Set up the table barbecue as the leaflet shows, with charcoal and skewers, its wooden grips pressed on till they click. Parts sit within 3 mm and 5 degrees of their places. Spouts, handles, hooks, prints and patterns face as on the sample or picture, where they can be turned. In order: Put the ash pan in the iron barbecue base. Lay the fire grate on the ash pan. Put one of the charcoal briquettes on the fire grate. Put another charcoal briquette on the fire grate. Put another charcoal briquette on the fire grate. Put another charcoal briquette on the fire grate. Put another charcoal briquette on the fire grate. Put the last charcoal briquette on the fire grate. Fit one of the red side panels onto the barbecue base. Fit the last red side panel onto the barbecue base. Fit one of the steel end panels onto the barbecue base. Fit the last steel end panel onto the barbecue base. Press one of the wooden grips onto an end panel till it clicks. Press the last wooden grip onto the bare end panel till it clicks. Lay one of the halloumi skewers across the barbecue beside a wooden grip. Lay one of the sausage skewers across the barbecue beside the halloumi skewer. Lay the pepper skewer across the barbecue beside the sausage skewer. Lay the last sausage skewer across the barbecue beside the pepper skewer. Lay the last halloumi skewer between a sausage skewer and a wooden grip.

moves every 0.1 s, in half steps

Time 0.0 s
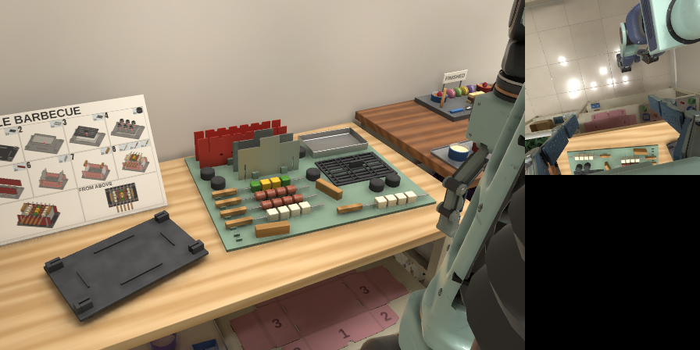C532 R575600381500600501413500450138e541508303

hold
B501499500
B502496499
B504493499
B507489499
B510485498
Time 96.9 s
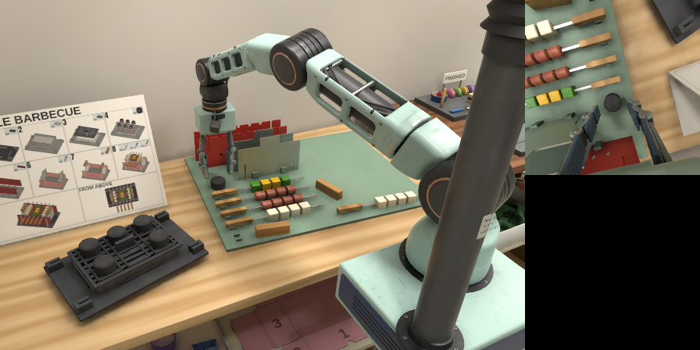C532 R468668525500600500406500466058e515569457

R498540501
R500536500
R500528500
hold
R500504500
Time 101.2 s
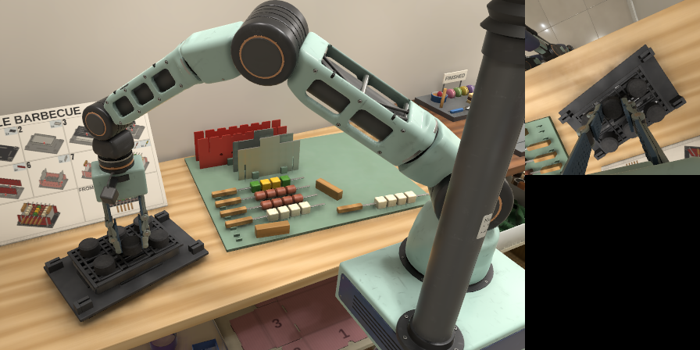C532 R428660439500600500405500469040e499548408

R500500500
hold
R500500500
R500506500
R499512503
R499516503501500502500
R501516502
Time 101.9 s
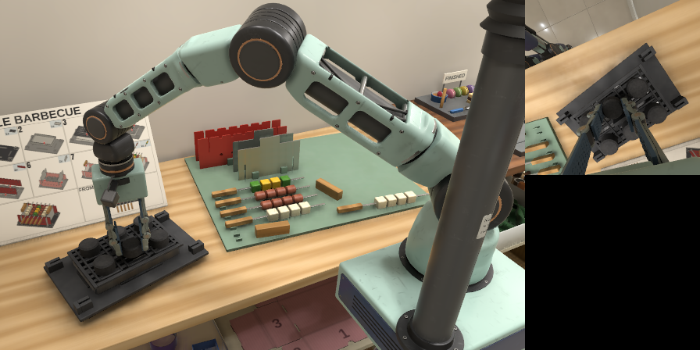C532 R428662439500600500405500469040e498549408

R501514502
R500510500500500500510
hold
hold
hold
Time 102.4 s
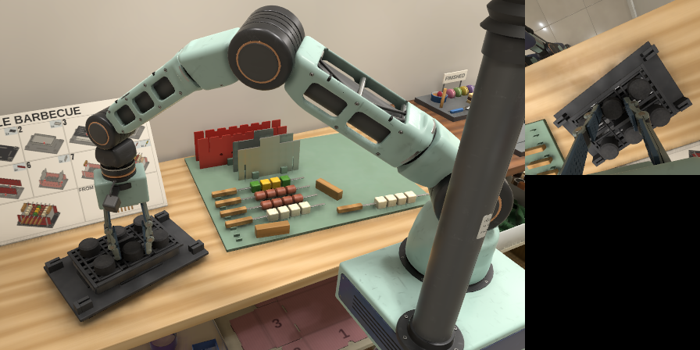C532 R428664439499600500405499469051e498550408

hold
hold
R500488500
R501472502
R502450506
R505436513500504500500
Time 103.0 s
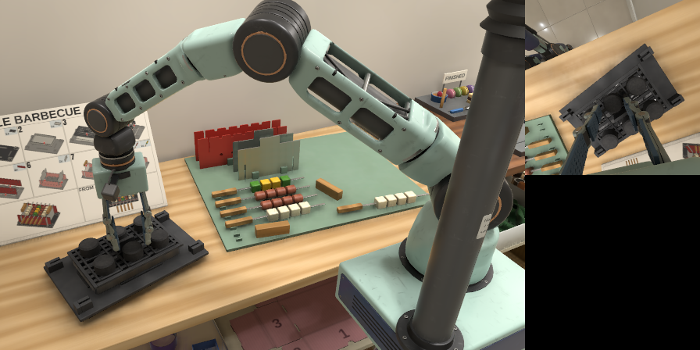C532 R429656440499600500405499469051e500547408

R521444543499516503500
R536466574498528505475
R544480591498532507500
R543486589498532507500e522484528
R541486589498532507500
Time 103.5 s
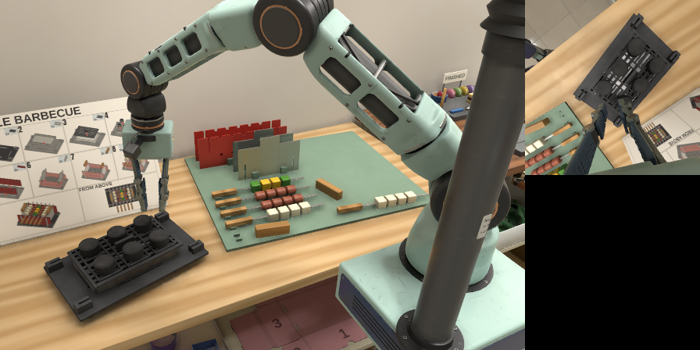C532 R439648461493600500400493495025e507540415

R542488591500532506500
R544490593500534506500
R544492593500534506500
R541492589498532507500
R542492591498532507500
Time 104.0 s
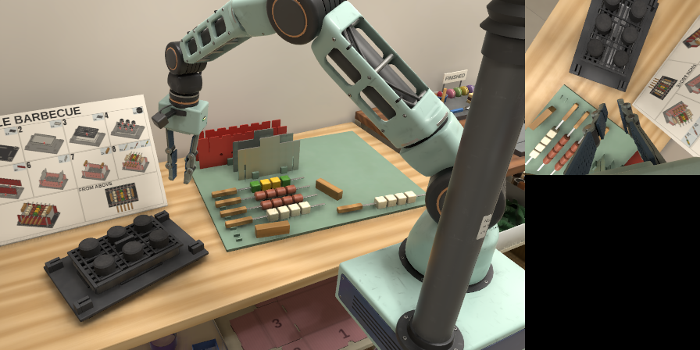C532 R451645486487599501404487526026e512539425

R544492591499532504500
R544492591500534506500
R542492591500532506500
R544492593500532506500
R543492593498534507500
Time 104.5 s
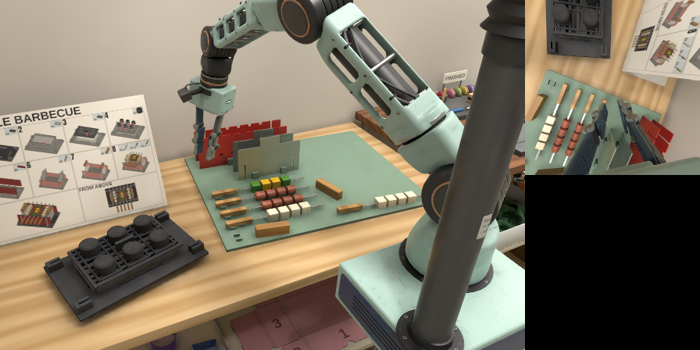C532 R463643511482598505418483555026e517542437

R542490591498534507500
R544490591500532506500
R544492593501532508500
R542494591501532508500
R542494591500532506500
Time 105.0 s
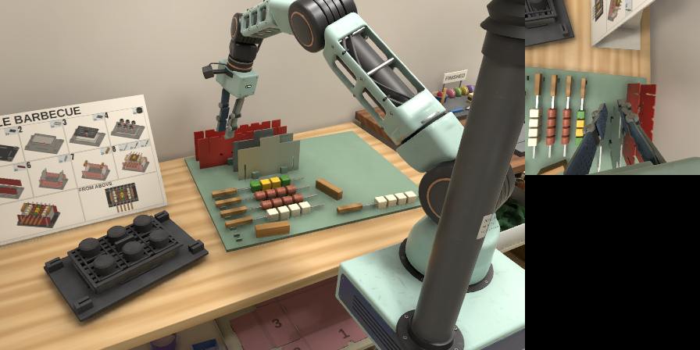C532 R475641537478597510440479577026e522549450

R541496589500532506500
R544500591500532506500
R539506584500530506500
R534514573500528506500
R520520546501516504500
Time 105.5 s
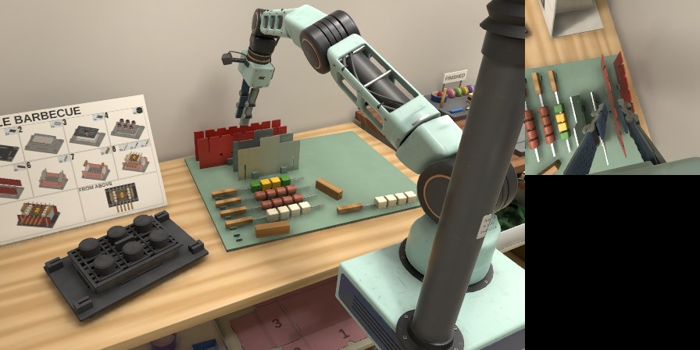C532 R485643559476596515465477591026e529564465

R510518522501508502500
R503510508
hold
hold
hold
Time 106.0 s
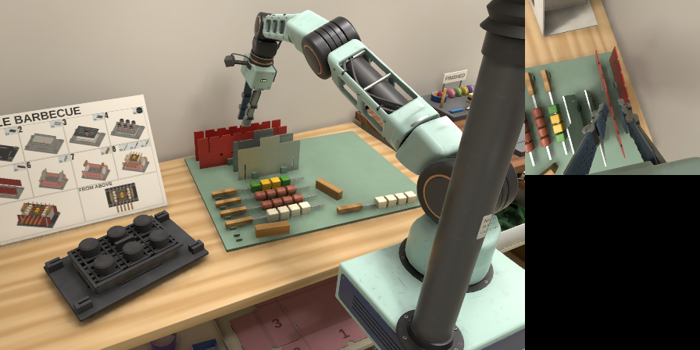C532 R486645561476596515467477592026e530567467

R500508500
R502518499
R504528499498500501500
R502536499497500499500
R501538502497500499500
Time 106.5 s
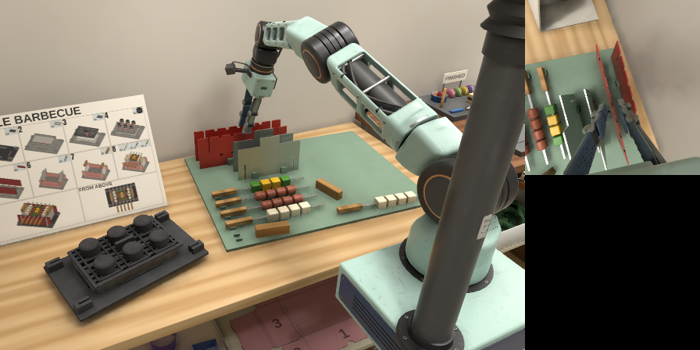C532 R486651560477596514467478592026e530569468

R495532504
R495524504
R497518503
hold
hold
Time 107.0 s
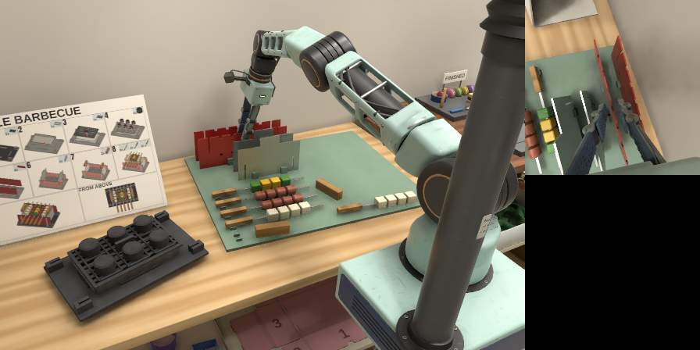C532 R485656561477596514467479592025e530574469

R500498500500500500475
R500500500
R500502500
hold
hold
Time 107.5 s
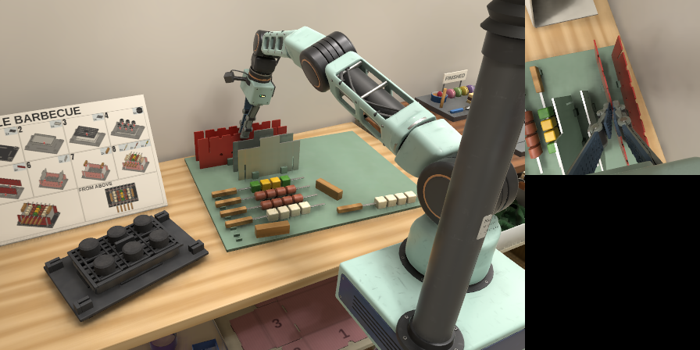C532 R486656561477596513467479592005e530575469

hold
hold
hold
R498488505
R498476505
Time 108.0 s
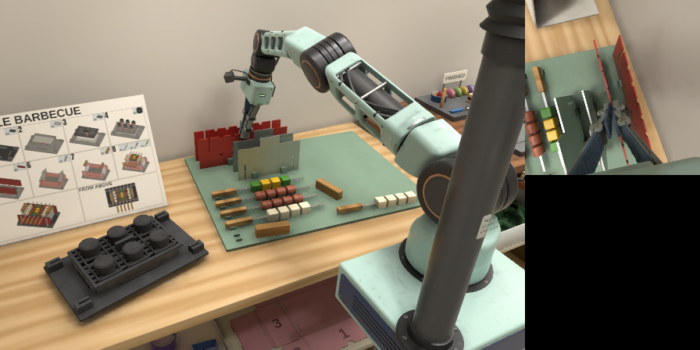C532 R486656560477597512467481593004e530575470

R500464500
R503452490
R502432489
R501410491
R501394491
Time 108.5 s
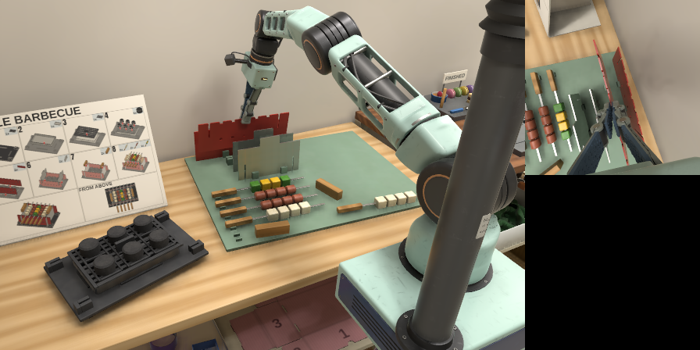C532 R487640558477596513467479592003e530564466

R499390490
R488398477500498500500
R472412457500494500500e486454465
R454440433498492501500
R440468419497492499500
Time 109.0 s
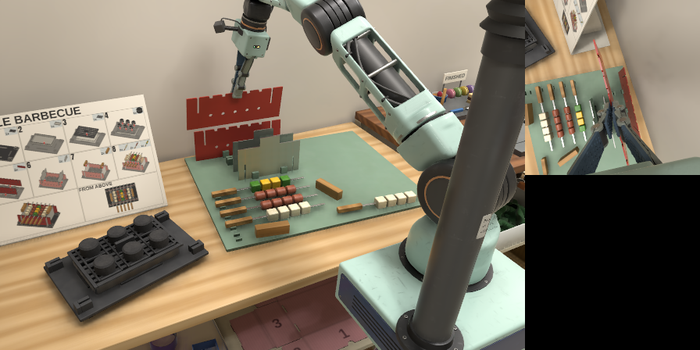C532 R479619546477597511463480591003e528553458

R437490414497492499500
R437502414497490499500
R437510414495490498500
R435516416495492498500
R436518418497492499500
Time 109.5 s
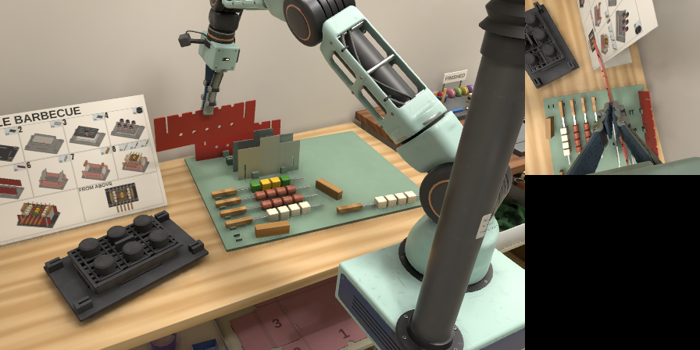C532 R463622525478597507456484588003e520544443

R437518416497490499500
R437516416496490499500
R438518418496490499500
R435520416496490499500
R438518418497492497500
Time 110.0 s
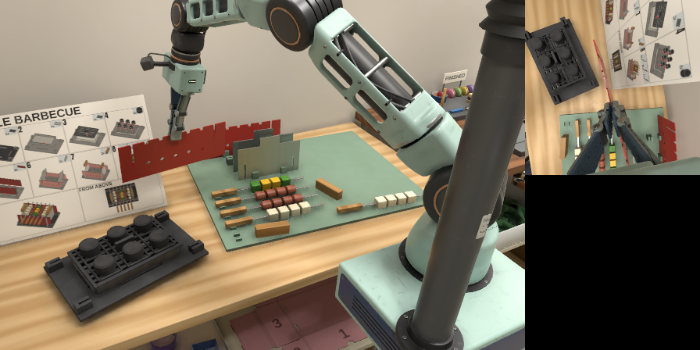C532 R443629500480598501447488584003e513543433

R438518418496492499500e469512464
R436516418496490499500
R438518418497490499500
R435520416497492499500
R438520418496492499500
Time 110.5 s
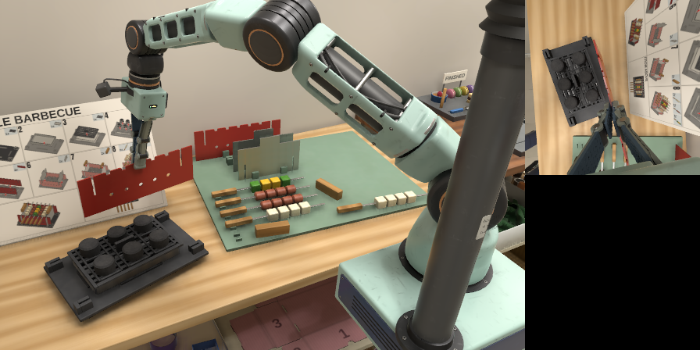C532 R427635479482598497441491580003e504548423

R439520420496490499500
R440520425496492499500
R448520433497492499500
R465518453498494501500
R479514471
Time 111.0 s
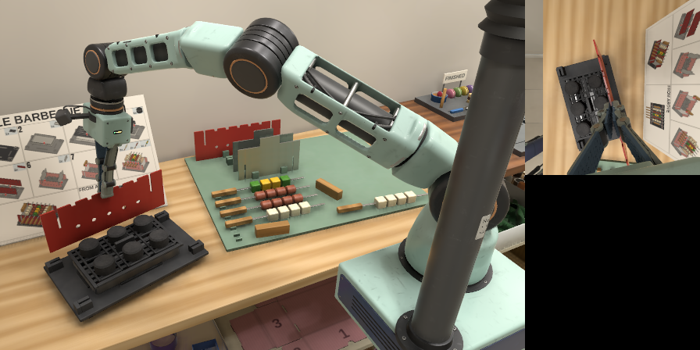C532 R412642460484598493435495576003e497557418

hold
R499498498
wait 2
R502494499
hold
R502498499502500499500
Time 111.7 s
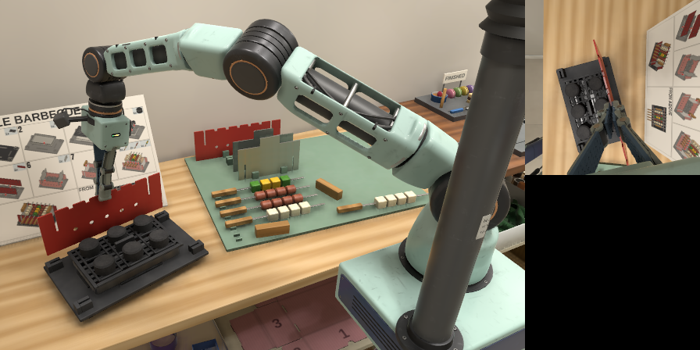C532 R411643459483598493435494576003e496557418

R501506502
R500512500504500499500
R501516502506500498500
R502514499
R503508501
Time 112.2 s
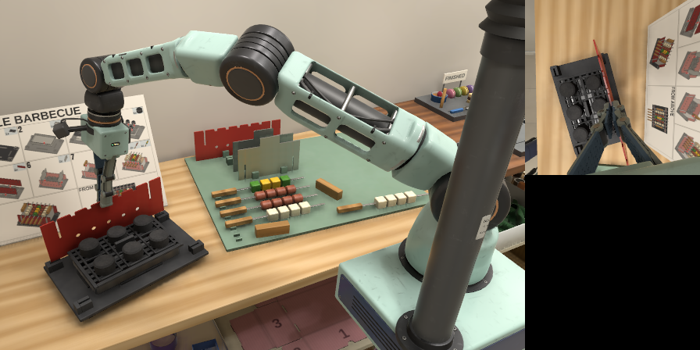C532 R411647459485599496435493575003e495559416

R502502499
R503498497
hold
R505494496
R501496497
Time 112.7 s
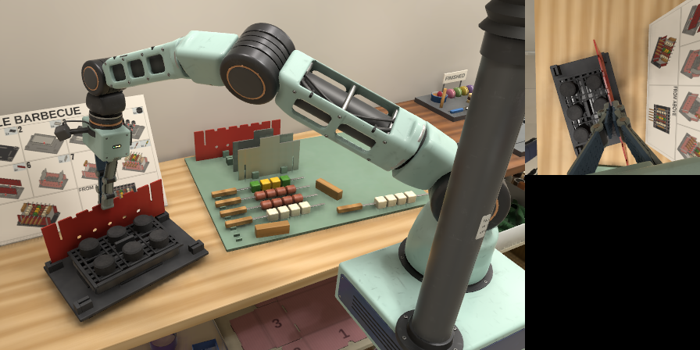C532 R412648459484599496435493576003e495558416

R495498498
R494500500
R496500501501500502500
R501498502499500503500
R504496499499500503500
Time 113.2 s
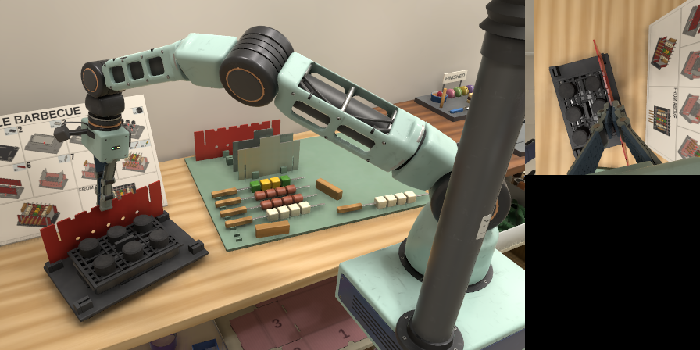C532 R411649459484599495435493575003e495559417

R503496497
R504496494
R503496497
R501498502499500503500
R501500504
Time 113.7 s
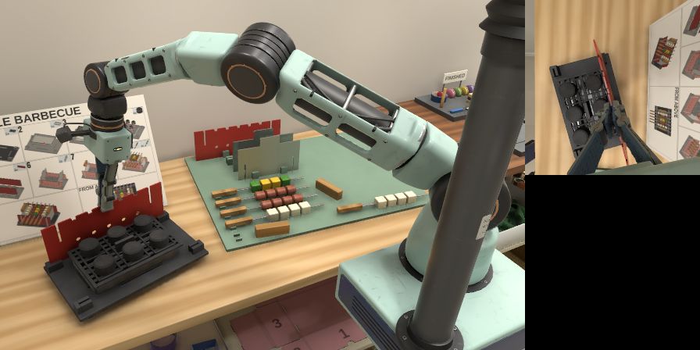C532 R412649459483598495435492576003e495558416

R501502504
R501500502
hold
hold
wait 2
R503494501
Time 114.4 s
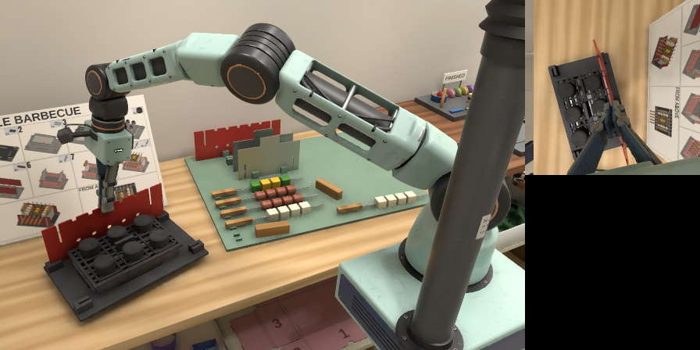C532 R412650459483598495435492576003e495558417

hold
hold
hold
R501498502499500498500
R499502503497500499500
R498506505495500498500
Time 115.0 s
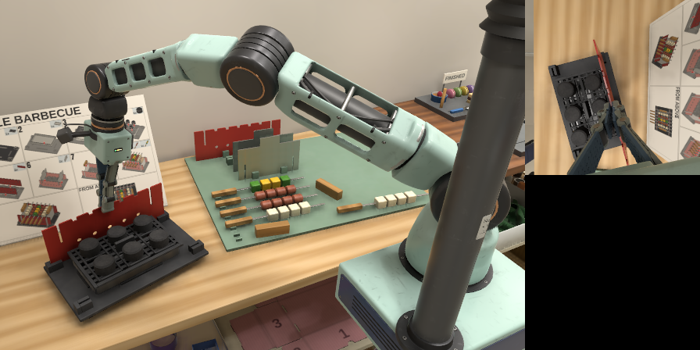C532 R412651459483598494435494576003e495560418

R499506503495500498500
R499506503497500497500
R499506503497500497519
hold
R500502500500500500500
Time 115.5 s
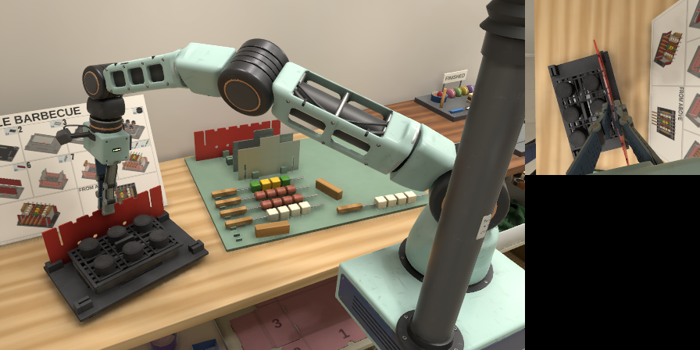C532 R411652460486599491435498576016e494565421

hold
hold
hold
hold
hold
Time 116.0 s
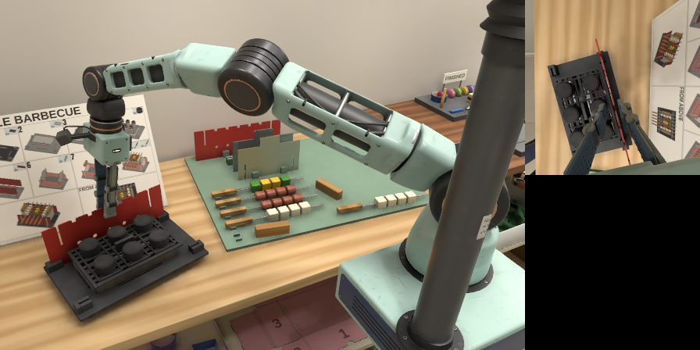C532 R411653460486599491435498576025e494565421

hold
R500502500
hold
hold
hold
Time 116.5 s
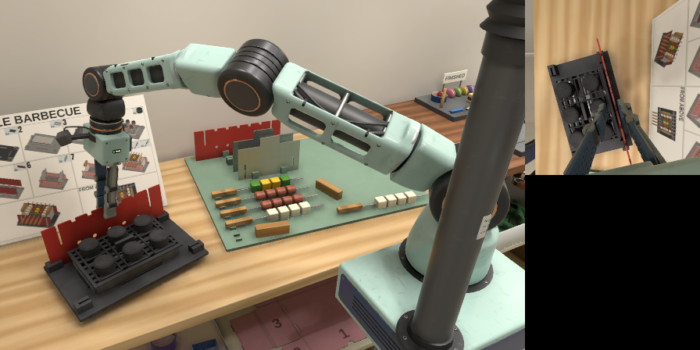C532 R411653460486599491435498576025e494565421

R500486500
R502470499
R506448504
R512434515503502501500
R529448547505504502500
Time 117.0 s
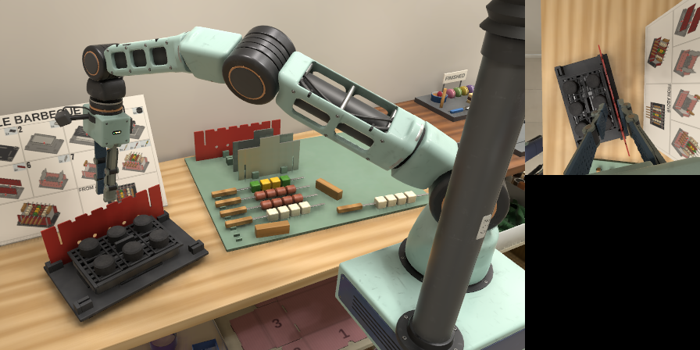C532 R413641463485599493436496576025e496560421

R549474576505506502500
R556492591506508504500
R559498592508508506500
R558502590508508506500
R556504589508508504500e519488523
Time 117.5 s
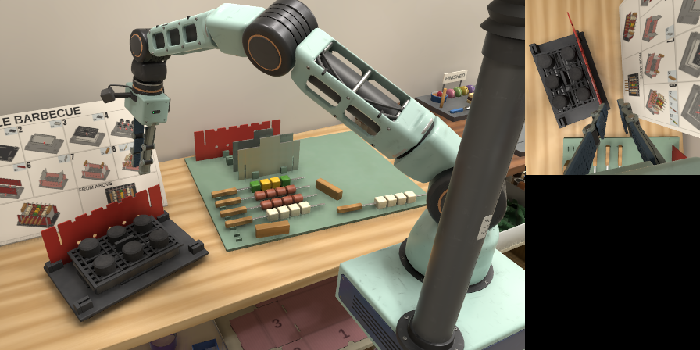C532 R429640487480598500442488580025e503551427

R556504589508508504500
R556504589510508503500
R558504588510510503500
R558506590508510506500
R556504591508508506500
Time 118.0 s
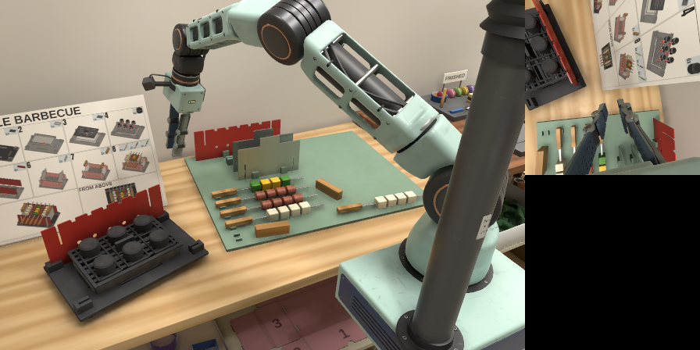C532 R443641509477597508448480583025e509550435

R556504591508508506500
R555506587508508504500
R558506590510508503500
R556504589508508506500
R556504589508508506500
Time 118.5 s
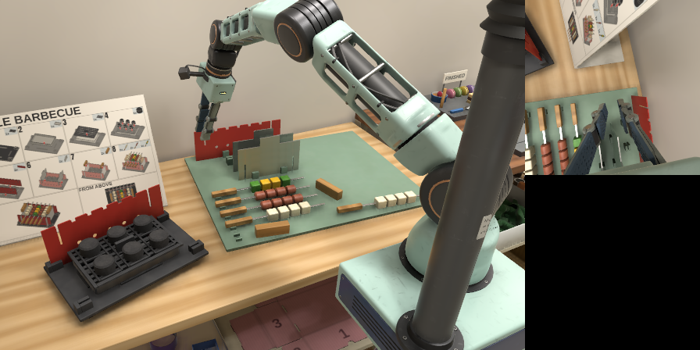C532 R460642537473595518457471585025e516552447

R556506591508508506500
R556506591510510505500
R558504590510510505500
R555502587508508506500
R553504581508508504500
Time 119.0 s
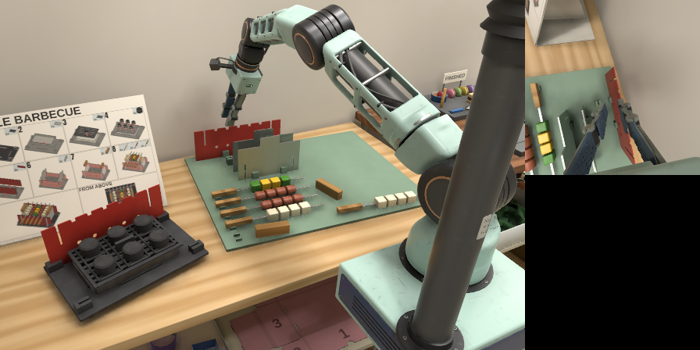C532 R474643559471592527464464586025e525560460

R546506573508506504500
R533504554506504504500
R521502535505504502500
R507500514
R501498504
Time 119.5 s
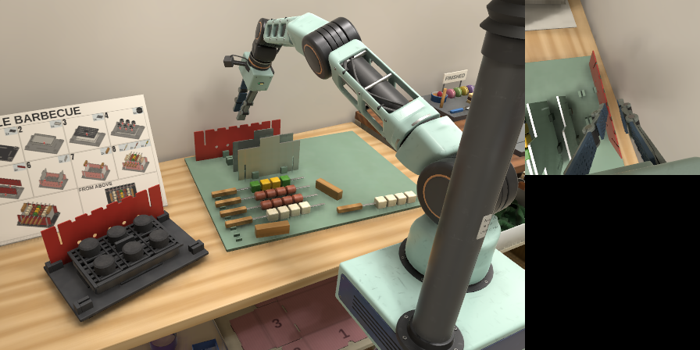C532 R482644572470590532469459586025e530567467

hold
hold
R501508497498500501500
R502516495497500499500
R503528497497500499500
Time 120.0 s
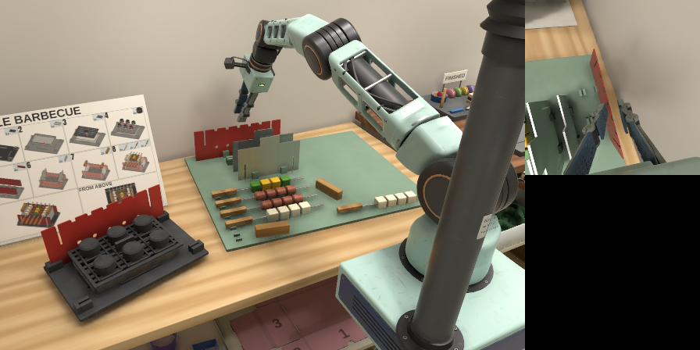C532 R483646571470590531469460586025e530568467

R501536497497500499500
R499536503497500499500
R494530506
R494524506
R494516506
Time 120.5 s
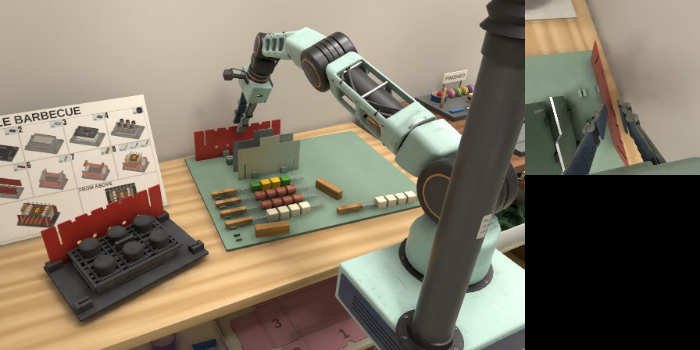C532 R482654572471591529468462587025e530575470

R497508503
hold
hold
R498498501500500500475
hold
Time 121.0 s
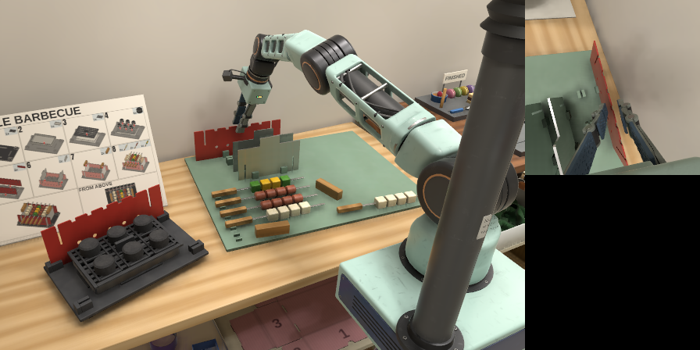C532 R481655573471591530468462587025e530576470

R500502500
hold
R500500500
hold
hold
